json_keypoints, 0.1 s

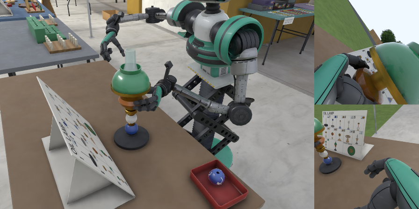R 478 -168 200, -27 64 -72, 92 40 0, 75, tips 15 1 125, 24 92 126, 6 91 125, -10 40 66, -22 39 60. L 515 225 191, 100 -2 7, -2 -100 3, 79, tips 15 2 126, 24 -91 126, 5 -94 125, -10 -30 77, -22 -42 51. Base. Camera 727 885 618, -35 -76 -55, -92 39 5
{"right": {"points": [510.9, -244.9, 286.4, 434.3, -187.0, 200.1, 521.7, -149.4, 200.2], "thumb": [15.2, 1.3, 124.7], "index": [23.7, 91.6, 125.9], "middle": [5.8, 91.3, 125.4], "ring": [-10.3, 40.1, 65.8], "little": [-21.8, 38.7, 60.0]}, "left": {"points": [395.4, 227.2, 181.9, 514.2, 175.7, 192.2, 516.0, 275.0, 189.1], "thumb": [15.4, 2.0, 125.5], "index": [23.7, -91.0, 126.0], "middle": [5.0, -93.6, 125.4], "ring": [-9.7, -30.2, 76.9], "little": [-22.1, -41.6, 50.5]}, "base": [0.0, 0.0, 0.000]}

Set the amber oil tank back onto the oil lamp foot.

{"right": {"points": [510.9, -245.3, 286.5, 434.2, -187.5, 200.3, 521.9, -149.7, 200.4], "thumb": [15.2, 1.6, 124.6], "index": [23.7, 91.7, 125.8], "middle": [5.8, 91.4, 125.5], "ring": [-10.3, 40.0, 66.0], "little": [-21.5, 38.6, 60.1]}, "left": {"points": [395.6, 225.9, 181.3, 514.5, 181.1, 190.8, 516.1, 266.6, 188.1], "thumb": [15.9, -11.0, 126.5], "index": [23.7, -90.0, 126.0], "middle": [6.0, -90.1, 125.4], "ring": [-10.2, -39.2, 66.4], "little": [-21.1, -39.1, 59.0]}, "base": [0.0, -0.1, 0.000]}
